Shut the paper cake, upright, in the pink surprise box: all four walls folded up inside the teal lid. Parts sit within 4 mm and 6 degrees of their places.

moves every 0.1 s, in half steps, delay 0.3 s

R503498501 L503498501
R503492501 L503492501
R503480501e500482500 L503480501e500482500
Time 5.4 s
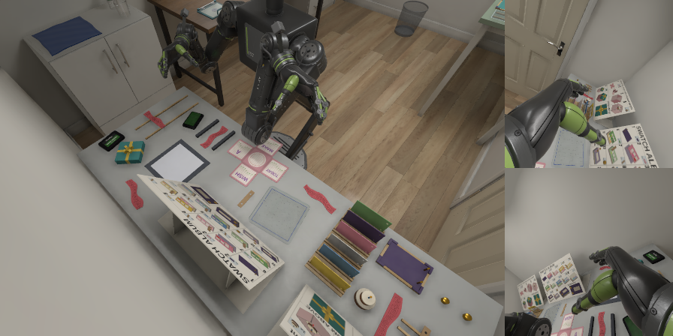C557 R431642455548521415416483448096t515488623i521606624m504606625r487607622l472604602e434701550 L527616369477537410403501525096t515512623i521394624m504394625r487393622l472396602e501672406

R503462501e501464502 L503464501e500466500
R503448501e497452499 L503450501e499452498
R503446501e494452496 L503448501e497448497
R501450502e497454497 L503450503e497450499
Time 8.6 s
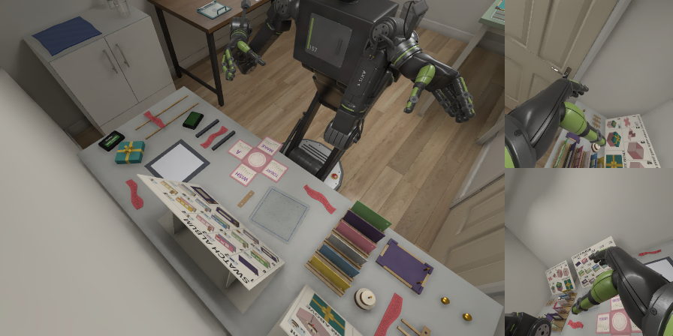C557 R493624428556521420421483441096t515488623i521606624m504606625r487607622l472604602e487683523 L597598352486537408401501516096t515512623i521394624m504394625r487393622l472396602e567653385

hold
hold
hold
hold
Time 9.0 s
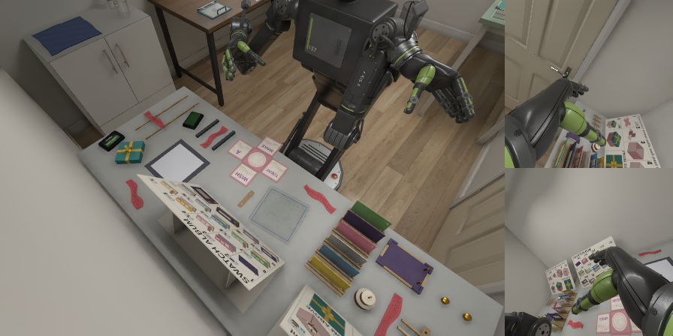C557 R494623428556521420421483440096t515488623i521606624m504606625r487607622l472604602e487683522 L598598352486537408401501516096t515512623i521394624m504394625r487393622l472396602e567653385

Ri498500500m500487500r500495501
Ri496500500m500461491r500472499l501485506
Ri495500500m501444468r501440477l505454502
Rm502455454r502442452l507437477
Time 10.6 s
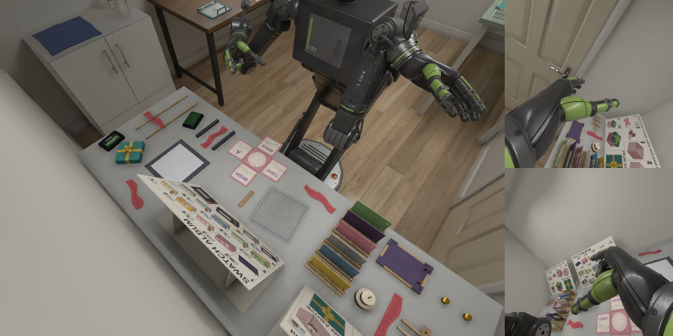C557 R493623428556521420421483440072t515488623i515606624m506544575r490540566l478539559e487683522 L597598352486537408401501516071t577453608i524369609m504365618r485375614l469393600e567653385

Lt494500504i501506506m500512509r500502502l499500499
Lt493509512i502516514m500569520r502542519l501516511
Lt485515516i502521516m501605488r506590502l509556512
Lt477519513i502522514m501585449r507594457l516579482
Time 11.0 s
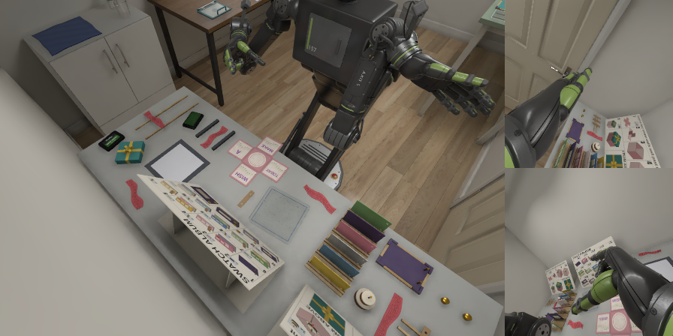C557 R493623428556521420421483440072t515488623i515606624m506544575r490540566l478539559e487683522 L597598352486537408401501516029t561399575i527360601m504350605r483360602l461381590e567653385

Lt480512507m501539442r504555439l514559453
Lt489506502i500509504r501512457l510523457
Lt497503500m500500490r500499485
Lt499503501m500500496r500500498
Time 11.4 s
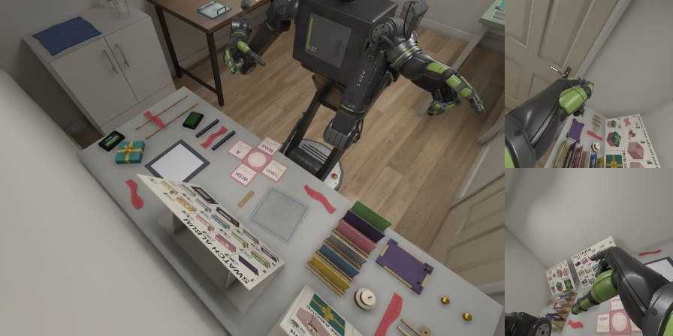C557 R493623428556521420421483440072t515488623i515606624m506544575r490540566l478539559e487683522 L597598352486537408401501516000t540416593i529384619m505459583r489461586l472455590e567653385

Lt500503501r500500498l500500498
R504498501499498498500 Lt500502501m500500499
R510496497498494492500 Lt500501500l501500498
R513494494497492484500e501500496 Ll501500498
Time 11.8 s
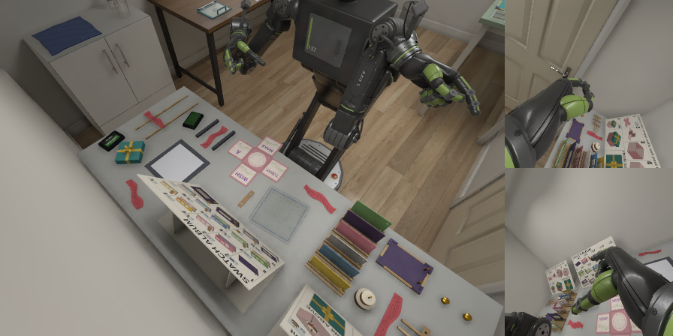C557 R493623428556521420421483440072t515488623i515606624m506544575r490540566l478539559e487683522 L597598352486537408401501516000t533421594i529390622m505460564r490463560l478464558e567653385

R518490492497488478500e499500496
R522488489495482472500e498500494 Ll500499499
R525484488493478464500e501502491
R525482486492476456500e501502489 Ll500499499
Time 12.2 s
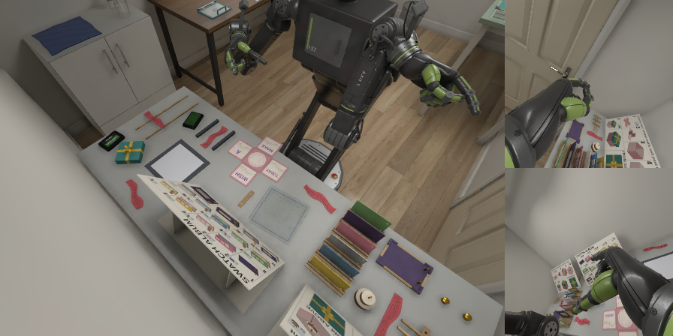C557 R495623427561515422423489437072t515488623i515606624m506544575r490540566l478539559e488683522 L597598352486537408401501516000t533422595i529390622m505460564r490463558l479464556e567653385

R525476486494474447500e503502489
R521474487495470439500e502502487
R515470487495468432500e501502485
R507470483497466425500e503502484
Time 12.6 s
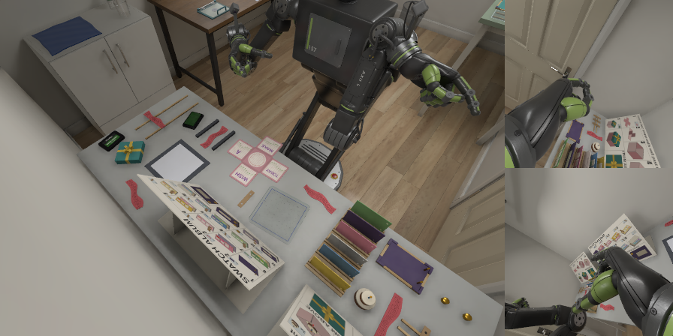C557 R501619424574492433434506425072t515488623i515606624m506544575r490540566l478539559e488683520 L597598352486537408401501516000t533422595i529390622m505460564r490463558l478463555e567653385

R498468482499464418500e503502482
R485470478501462411500e503502482
R470476472506462406500e504502480
R457486465508462401500e504502480
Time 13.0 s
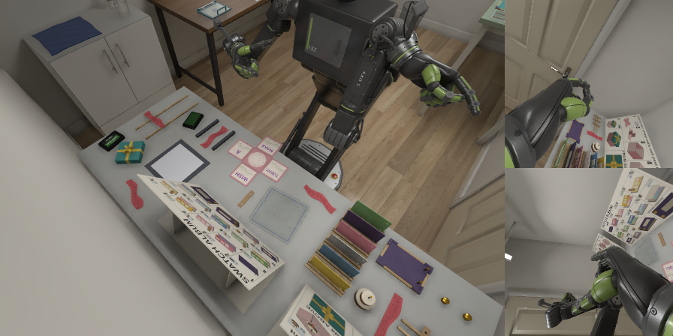C557 R503611421572450452464532412072t515488623i515606624m506544575r490540566l478539559e488683517 L597598352486537408401501516000t533422595i529390622m505460564r490463558l478462554e567653385

R448500456510462394500e504502480
R437516447516462390500e505502477
R432536438519462387500e505502477
R431560429522464384500e505502477
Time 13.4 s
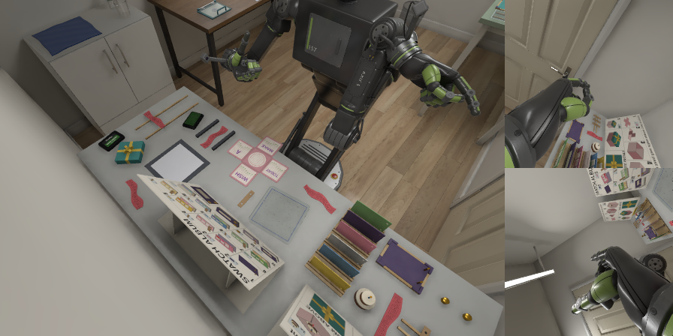C557 R494606415532412465519542411072t515488623i515606624m506544575r490540566l478539559e489684513 L597598352486537408401501516000t533422595i529390622m505460564r490463558l478462554e568653385

R433586421525466381500e505500477
R442608418529468380500
R457632417533472378500
R475650422535476380500
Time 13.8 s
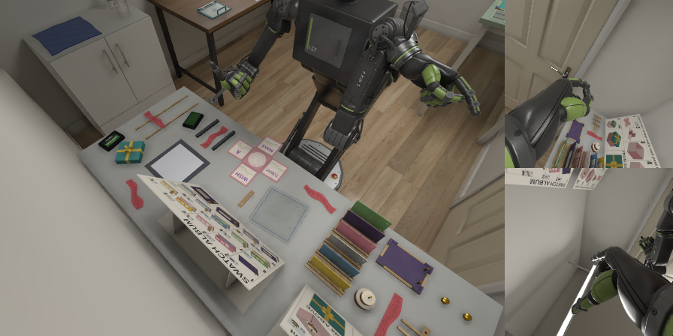C557 R476616399466420451568514428072t515488623i515606624m506544575r490540566l478539559e490684508 L597598352486537408401501516000t533422595i529390622m505460564r490463558l478462554e567653385

R494662428536480382500
R514664439539484385500
R532650448541488392500e492488467
R544622453544492402500e484478457
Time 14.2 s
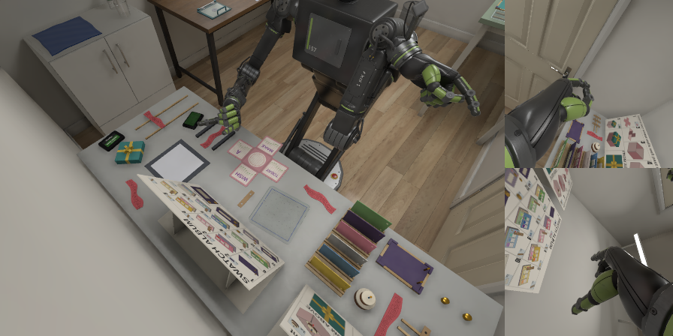C557 R467649381431485429571463440072t515488623i515606624m506544575r490540566l478539559e491684503 L597598351486537408401501516000t533422595i529390622m505460564r490463558l478462554e568653385

R553586456547496416500e470460446
R552544465545498431500e458444440
R545518475544500446500e454434441
R536506489544502459500e455430445
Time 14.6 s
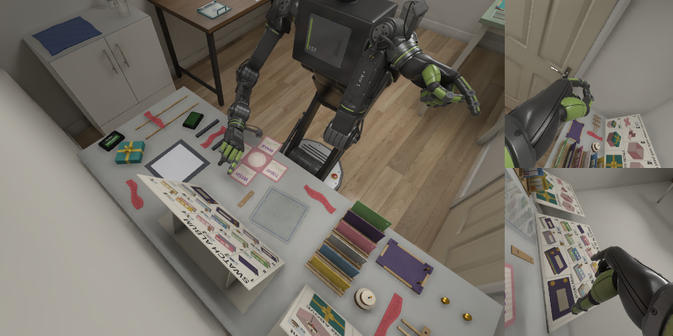C557 R474682369453556432535441427072t515488623i515606624m506544575r490540566l478539559e490682495 L597598352486537408401501516000t533422595i529390622m505460564r490463558l478462554e567653385

R529500499544504467500e461428451
R522498510543506472500e467430456
R516494518541508477500e471432463
R512492524538510480500e477436467
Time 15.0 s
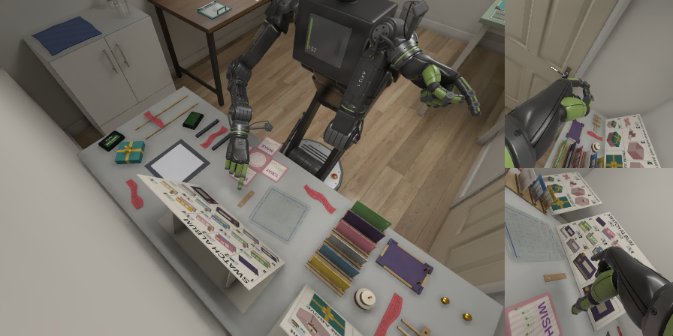C557 R484688365479588456514458410072t515488623i515606624m506544575r490540566l478539559e482669483 L597598351486537408401501516000t533422595i529390622m505460564r490463558l478462554e567653385

R507490527537512484500e483440472
R503488529534512487500e486446475
R502486527529512491500e489452478
R500486525525512494500e493458483
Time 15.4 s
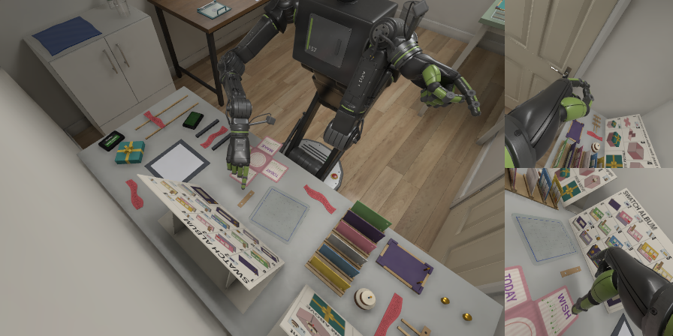C557 R488688370493599485502485401072t515488623i515606624m506544575r490540566l478539559e475655476 L597598351486537408401501516000t533422595i529390622m505460564r490463558l478462554e567653385

R499486523522510495500e496464487
R498488520516508497500e496472489
R499490515512506498500e498480492
R497492511508504498500e500488494
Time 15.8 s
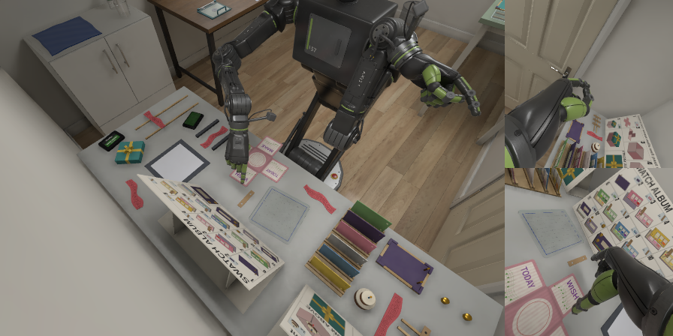C557 R488685376499600506492506400072t515488623i515606624m506544575r490540566l478539559e473644471 L597598351486537408401501516000t533422595i529390622m505460564r490463558l478462554e567653385

Re501496497
hold
hold
hold
